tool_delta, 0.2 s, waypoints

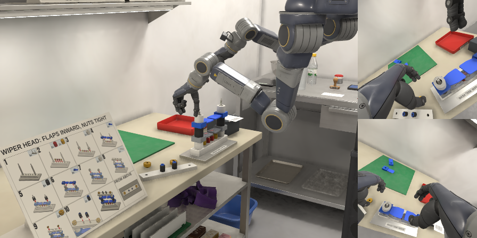R 135 324 1681, -11 98 -13, -76 0 65, 48, tips 15 15 125, 24 78 126, 6 79 125, -10 40 66, -21 39 59. L 38 427 1571, 11 99 13, 78 0 -63, 48, tips 15 -15 125, 24 -78 125, 7 -79 126, -10 -41 66, -22 -39 60. Base. Camera 1509, 0 28 96, 100 0 0

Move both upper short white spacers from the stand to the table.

R450511504501500493501t500499500i500500500m500500500l500500500 L533503485501500495500t500500500i500500500m500500500r500500500l500500500 B500500500
